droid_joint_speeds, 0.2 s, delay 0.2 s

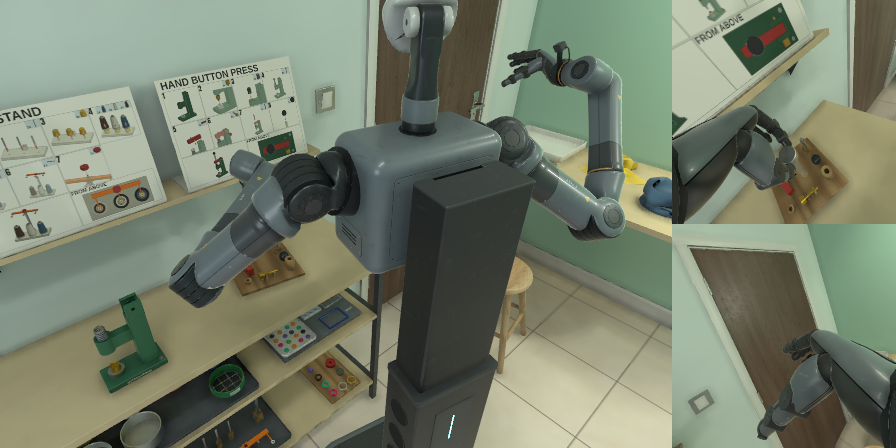R joints -36 38 82 121 -78 62 -143, 316 -503 636, 78 46 -42, 59 -75 29, 96, tips 17 -13 122, 29 106 123, 6 107 125, -18 107 121. L joints 13 48 -28 126 35 -70 44, 527 154 279, -4 -21 -98, -99 17 0, 11, tips 15 -27 123, 25 -65 124, 6 -44 64, -13 -42 56. Torso joints 808. Base. Camera -571 483 946, 75 -38 -54, -46 -89 -1

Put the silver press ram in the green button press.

[0.00, -0.01, 0.01, 0.01, 0.00, 0.00, 0.00, 0.00, 0.000, 0.000, 0.000, 0.000, 0.000, 0.000, 0.000, 0.000, 0.000, 0.000, 0.000, 0.000, -0.68, 0.28, 0.80, 0.30, 0.23, 0.03, 0.03, 1.00, 0.000, 0.000, 0.000, 0.000, 0.000, 0.000, 0.000, 0.000, 0.000, 0.000, 0.000, 0.000, 0.000, 0.000, 0.000, 0.00]
